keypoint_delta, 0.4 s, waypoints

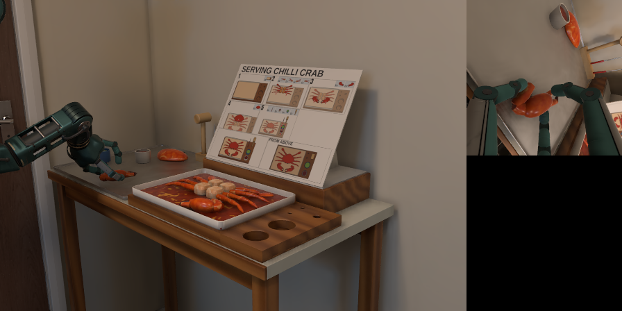R -355 384 1389, 47 64 60, 88 -40 -26, 54, tips 0 -41 152, 19 11 148, -37 21 152. Base. Camera 434, 0 25 97, 100 2 0

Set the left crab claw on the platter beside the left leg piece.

R499473501516495494488506502t500515497i499500500m519490495 B500500500
